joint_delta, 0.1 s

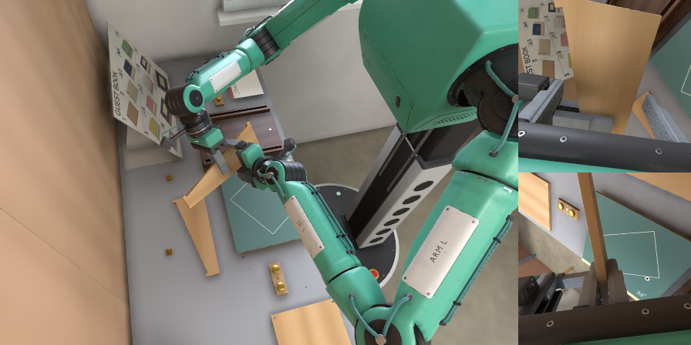R joints 35 19 -45 92 72 -94 20, 510 -18 214, -30 49 -82, 40 -71 -58, 9. L joints 48 37 -89 118 17 -35 -50, 473 -32 226, 41 -71 -57, -29 49 -82, 98. Torso joints 855. Base. Camera 577 490 1019, -17 -50 -85, -97 26 4

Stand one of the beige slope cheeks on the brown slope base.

R500500500501500500501492 L505532501536505496500500 B500500500
